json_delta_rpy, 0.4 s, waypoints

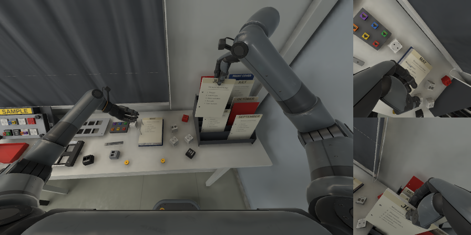R 581 -186 425, -16 6 -98, 99 5 -16, 0, tips 16 37 123, 24 53 124, 6 54 124, -13 55 120. L 587 241 196, -4 -98 -20, -22 -19 96, 18, tips 17 -30 123, 25 -64 125, 6 -64 125, -14 -64 121. Base. Head 0 50. Camera 127 0 722, 64 0 -77, 0 -100 0

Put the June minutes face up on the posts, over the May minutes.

{"right": {"position": {"x": 13.0, "y": 115.0, "z": -19.6}, "rotation": {"roll": 9.6, "pitch": 12.6, "yaw": 0.3}, "thumb": {"thumb_x": 4.5, "thumb_y": 29.5, "thumb_z": -13.9}, "index": {"index_x": -0.9, "index_y": -16.7, "index_z": -8.2}, "middle": {"middle_x": 0.0, "middle_y": -8.8, "middle_z": -4.4}, "ring": {"ring_x": 0.0, "ring_y": -1.4, "ring_z": -0.5}}, "left": {"position": {"x": -10.0, "y": -69.0, "z": 53.3}, "rotation": {"roll": -1.5, "pitch": -25.0, "yaw": -8.8}, "thumb": {"thumb_x": 0.1, "thumb_y": 0.1, "thumb_z": 0.1}, "index": {"index_x": -0.2, "index_y": -0.1, "index_z": 0.0}, "middle": {"middle_x": 0.0, "middle_y": -0.1, "middle_z": 0.0}, "ring": {"ring_x": 0.2, "ring_y": -0.1, "ring_z": 0.0}}}
